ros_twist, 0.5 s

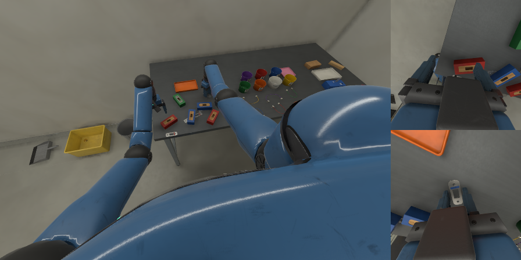R 692 -382 12, 0 0 -100, 40 -92 0, 33. L 604 0 84, 0 0 -100, 0 -100 0, 94. Camera 90 -26 709, 45 -19 -87, -40 -92 0

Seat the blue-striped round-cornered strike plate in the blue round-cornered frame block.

right_twist: {linear: {x: 0.001, y: 0.000, z: 0.000}, angular: {x: 0.00, y: 0.01, z: 0.00}}
right_gripper: {position: 0.028}
left_twist: {linear: {x: 0.000, y: 0.000, z: 0.000}, angular: {x: 0.00, y: 0.00, z: 0.00}}
left_gripper: {position: 0.094}
